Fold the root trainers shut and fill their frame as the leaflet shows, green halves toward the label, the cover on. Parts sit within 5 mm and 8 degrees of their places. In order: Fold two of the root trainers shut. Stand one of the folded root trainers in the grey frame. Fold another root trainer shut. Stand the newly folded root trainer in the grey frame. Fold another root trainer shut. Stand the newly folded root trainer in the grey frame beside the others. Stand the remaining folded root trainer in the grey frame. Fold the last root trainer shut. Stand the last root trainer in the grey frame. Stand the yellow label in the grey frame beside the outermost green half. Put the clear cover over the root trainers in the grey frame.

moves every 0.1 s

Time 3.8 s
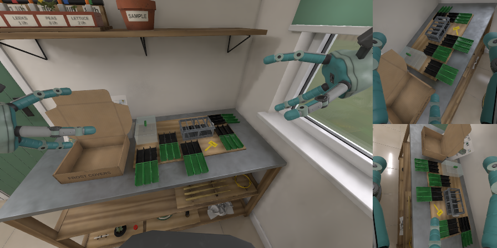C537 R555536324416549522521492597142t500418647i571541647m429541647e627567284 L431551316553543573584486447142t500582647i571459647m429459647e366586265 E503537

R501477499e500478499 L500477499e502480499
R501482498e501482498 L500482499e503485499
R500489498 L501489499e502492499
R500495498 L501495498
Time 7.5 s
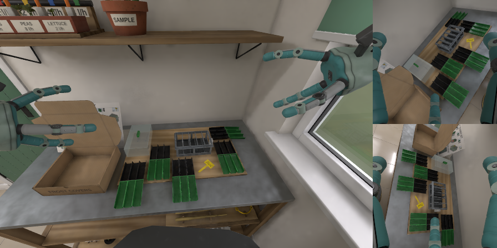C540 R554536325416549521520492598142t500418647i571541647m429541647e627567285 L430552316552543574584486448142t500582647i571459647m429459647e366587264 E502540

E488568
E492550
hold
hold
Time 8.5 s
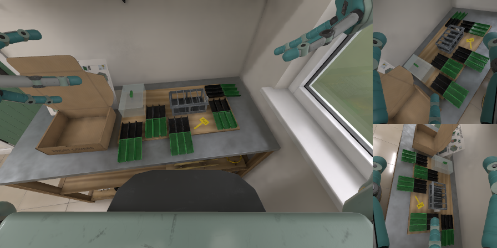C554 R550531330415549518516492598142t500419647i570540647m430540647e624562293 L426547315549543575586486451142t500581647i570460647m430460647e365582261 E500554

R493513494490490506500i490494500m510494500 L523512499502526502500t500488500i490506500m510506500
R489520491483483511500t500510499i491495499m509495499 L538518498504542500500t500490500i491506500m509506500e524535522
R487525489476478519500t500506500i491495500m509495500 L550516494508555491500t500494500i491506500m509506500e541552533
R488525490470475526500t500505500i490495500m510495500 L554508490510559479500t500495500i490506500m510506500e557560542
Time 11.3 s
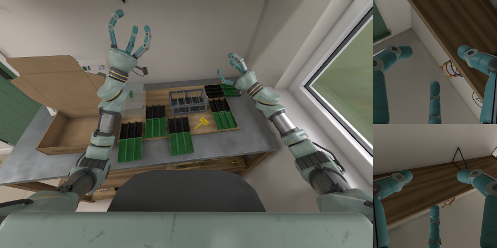C554 R546589395438477575434464434075t500454647i539523647m461523647e605609284 L458548381538436567468559574075t500546647i539477647m461477647e417622284 E500554

R507541523455511524500 L505566553468470522500e453458521
R510542520456515523500 L493570546469464528500e467460524
R513543516458519522500 L482575534467460535500e489476519
R516543512459523520500 L477579521464461540500e510490517
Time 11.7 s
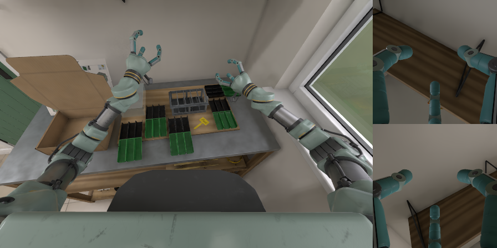C554 R549603403453504588443422473075t500454647i539523647m461523647e612596289 L457571399519474595431565532075t500546647i539477647m461477647e405610290 E500554

R519545504460527516500 L483583503459471540500e515498512
R521545496460529512500 L494586488456484536500
R520547482458530508500 L504585474456496529500
R518548468456529505500e494476518 L510584465457505524500
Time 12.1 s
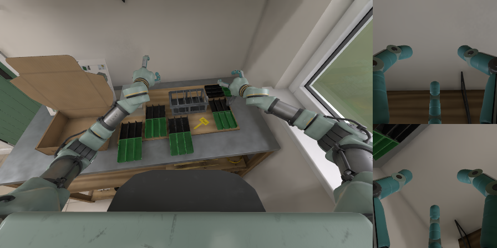C554 R557620403478539589458414527075t500454647i539523647m461523647e613587295 L453601398495523597407534487075t500546647i539477647m461477647e409610293 E500554

R511547454456525504500e494481515 L513580457458510520500
R506545446458520504500e494484513 L513576452458514518500
R501544442460515504500 L512571445459517517500
R498543441463512503500 L510567438460519516500
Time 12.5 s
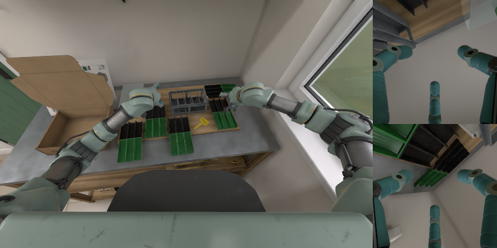C554 R561637387495576565474437573075t500454647i539523647m461523647e612581299 L458629383498564576401507491075t500546647i539477647m461477647e409610292 E500554

R497541441465509503500 L506561431460522516500
R495539441467508502500 L502557426459524515500
R495534447471506502500 L497547427461524513500
R496528456477504501500 L495537432465522511500
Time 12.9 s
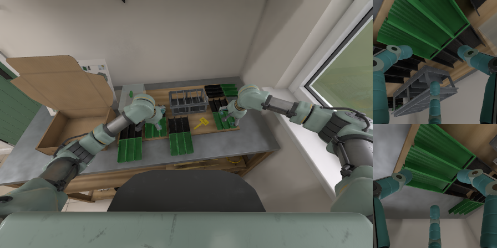C554 R560651367498595532484468593075t500454647i539523647m461523647e611581300 L460649359499591541402491518075t500546647i539477647m461477647e406610291 E500554

R498519469484502501500 L494524448474517507500
R499511481490501501500 L495514466483511505500
R499504490 L498506483
L499501493
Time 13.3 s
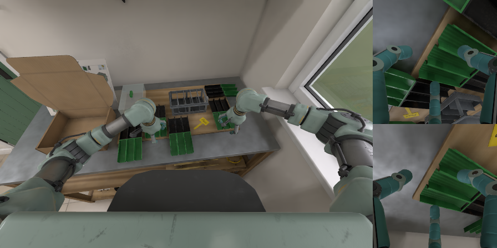C554 R559656359497598518486482597075t500454647i539523647m461523647e610582300 L458656344497598518407491536075t500546647i539477647m461477647e404608291 E500554

L500499498499500500500
hold
hold
hold
hold
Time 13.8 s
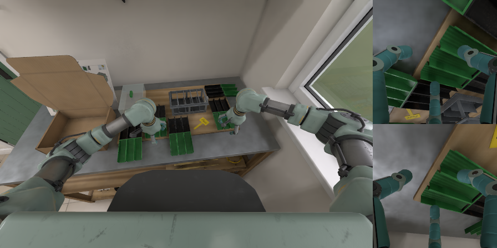C554 R559657359497598517486483597075t500454647i539523647m461523647e610582300 L458656344497598517407491536075t500546647i539477647m461477647e404608291 E500554

R500497499 L500498498
L499497498
hold
R499498498
hold
L500499499
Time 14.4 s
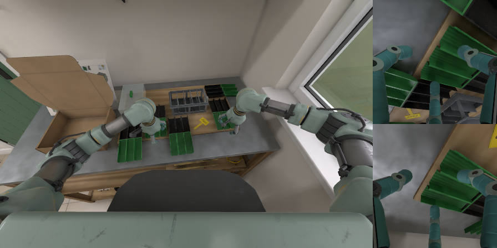C554 R559656358497598517486482597075t500454647i539523647m461523647e610582300 L458656344497598517407491536075t500546647i539477647m461477647e404608291 E500554

hold
R500508499t500507500i493496500m507496500 L500508499t500492500i493504500m507504500
R499526501t500512500i489494500m511494500 L500526500500501500500t500488500i490506500m510506500
R499534501t500512500i489494500m511494500 L499534500t500488500i490506500m510506500
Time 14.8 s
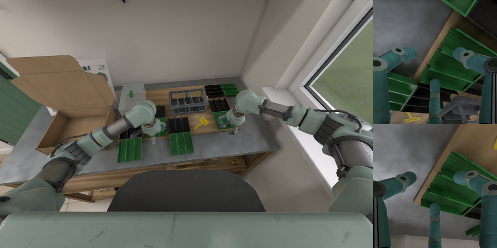C554 R559661359497598517486483597058t500463647i532519647m468519647e609583300 L458661344497598517407491536059t500537647i533481647m467481647e405609291 E500554

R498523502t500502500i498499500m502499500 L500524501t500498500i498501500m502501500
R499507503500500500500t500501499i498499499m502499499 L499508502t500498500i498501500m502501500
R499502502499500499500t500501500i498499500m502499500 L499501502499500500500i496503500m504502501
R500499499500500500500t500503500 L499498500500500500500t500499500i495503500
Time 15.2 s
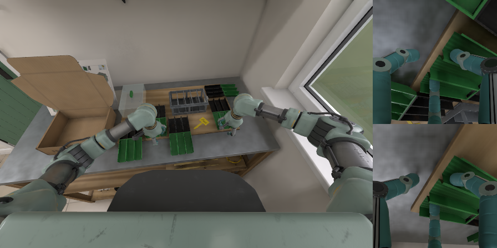C554 R559664360498598517486483597051t500466646i530516646m471516646e607587301 L458664346498598517407492537051t500534647i528484647m472483646e406612290 E500554

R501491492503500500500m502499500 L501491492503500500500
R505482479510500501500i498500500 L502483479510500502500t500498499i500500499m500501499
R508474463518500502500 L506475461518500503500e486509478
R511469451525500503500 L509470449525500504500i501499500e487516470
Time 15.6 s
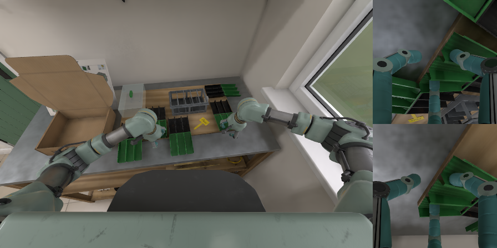C554 R561659353497596529486471595050t500468646i529516647m471516647e614585294 L459660338496596529408485536049t500534646i527485646m472483646e403612285 E500554

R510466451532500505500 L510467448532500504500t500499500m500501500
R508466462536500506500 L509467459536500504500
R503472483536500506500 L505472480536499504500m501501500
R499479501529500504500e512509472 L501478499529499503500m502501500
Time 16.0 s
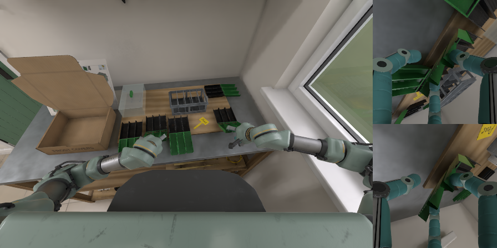C554 R563649344491577563489436576050t500468646i529516647m471516647e628587277 L461649328491577563409468526050t500533647i527484646m471483647e401620275 E500554

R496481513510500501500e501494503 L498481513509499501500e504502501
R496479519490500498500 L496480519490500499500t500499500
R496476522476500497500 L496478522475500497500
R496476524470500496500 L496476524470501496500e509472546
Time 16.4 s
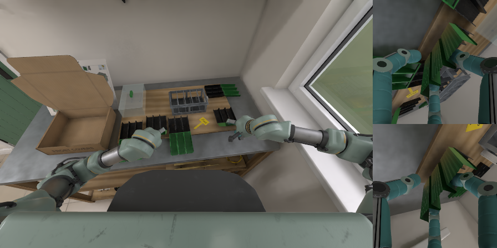C554 R563643350493582556489443582050t500468646i529516647m471516647e627583281 L461643334491583556408471528049t500534647i527484646m472483647e403619277 E500554

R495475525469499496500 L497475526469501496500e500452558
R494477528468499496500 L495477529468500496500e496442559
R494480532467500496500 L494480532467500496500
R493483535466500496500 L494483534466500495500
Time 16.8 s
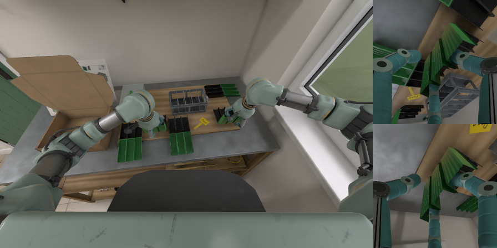C554 R561637359497597523486477596050t500468646i529516647m471516647e618572297 L459637343495597523408487536049t500534647i527484646m472483647e403603295 E500554

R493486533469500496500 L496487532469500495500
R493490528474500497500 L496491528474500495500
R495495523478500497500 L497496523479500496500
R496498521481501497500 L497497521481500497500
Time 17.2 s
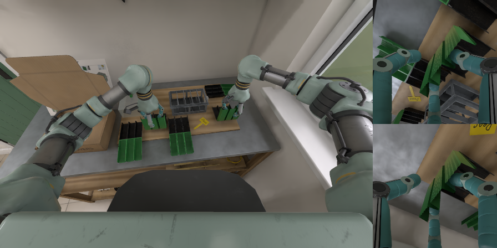C554 R560635367501600493485508599050t500468646i529516647m471516647e600566312 L458635351501600493407504537049t500534647i527484646m472483647e408592305 E500554

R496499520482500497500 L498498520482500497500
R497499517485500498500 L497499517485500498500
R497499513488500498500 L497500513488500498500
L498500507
